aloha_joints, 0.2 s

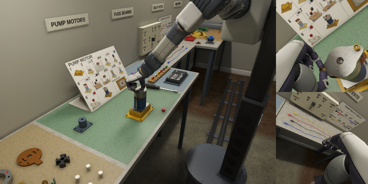R joints -46 66 92 128 93 -99 14, 305 -470 496, 0 0 -100, 100 0 0, 96, tips 15 -12 123, 21 106 124, 4 106 125, -13 107 122, -28 104 102. L joints 52 105 -103 109 11 -13 86, 321 563 146, 0 1 -100, -97 -23 0, 0, tips 18 -35 106, 19 -55 108, 7 -45 63, -10 -43 56, -22 -42 51. Torso joints 899. Camera -265 1165 608, 60 -64 -48, -73 -69 0
[0.915, 1.835, -1.806, 1.909, 0.196, -0.233, 1.495, 0.00, 0.018, -0.035, 0.106, 0.019, -0.055, 0.108, 0.007, -0.045, 0.063, -0.010, -0.043, 0.056, -0.022, -0.042, 0.051, -0.800, 1.144, 1.610, 2.242, 1.626, -1.722, 0.248, 1.00, 0.015, -0.012, 0.123, 0.021, 0.106, 0.124, 0.004, 0.106, 0.125, -0.013, 0.107, 0.122, -0.028, 0.104, 0.102, 0.899]

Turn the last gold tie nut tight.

[0.626, 1.811, -1.572, 1.777, 0.148, 0.116, 1.305, 0.00, 0.019, -0.048, 0.099, 0.022, -0.040, 0.098, 0.007, -0.045, 0.063, -0.010, -0.043, 0.056, -0.021, -0.041, 0.051, -0.801, 1.145, 1.610, 2.242, 1.626, -1.722, 0.249, 1.00, 0.015, -0.012, 0.123, 0.021, 0.106, 0.124, 0.004, 0.106, 0.125, -0.013, 0.107, 0.122, -0.028, 0.104, 0.102, 0.899]
